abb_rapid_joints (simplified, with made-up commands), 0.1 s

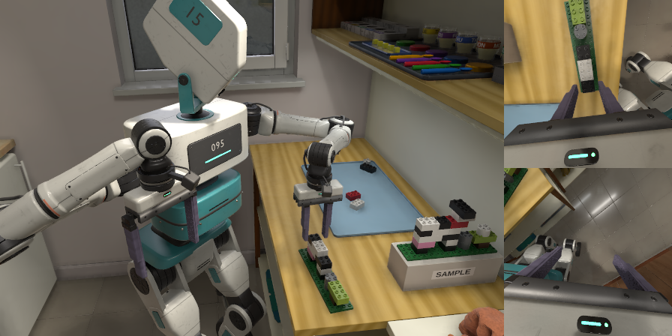R joints 106 73 -68 132 -60 113 -114, 278 -290 262, 0 0 -100, 0 -100 0, 128. L joints 78 43 -77 120 -96 98 38, 377 153 94, 0 -1 -100, -61 -79 0, 50. Torso joints 334. Base. Camera 822 -655 775, -58 68 -45, 77 64 -2
T_ROB_R: MoveAbsJ [105.9,73.0,-68.4,132.1,-60.0,113.0,-113.8], v10, fine, tool0;
T_ROB_R: g_MoveTo 128.0;
T_ROB_L: MoveAbsJ [77.5,42.7,-76.8,120.3,-95.5,98.2,38.1], v10, fine, tool0;
T_ROB_L: g_MoveTo 50.2;
Set_torso [333.8];
Set_base [0.0,0.0,0.0];

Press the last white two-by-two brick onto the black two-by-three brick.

T_ROB_R: MoveAbsJ [106.0,72.8,-68.3,132.1,-59.9,113.0,-113.5], v10, fine, tool0;
T_ROB_L: MoveAbsJ [79.0,48.5,-74.1,124.4,-91.7,100.0,36.8], v300, fine, tool0;
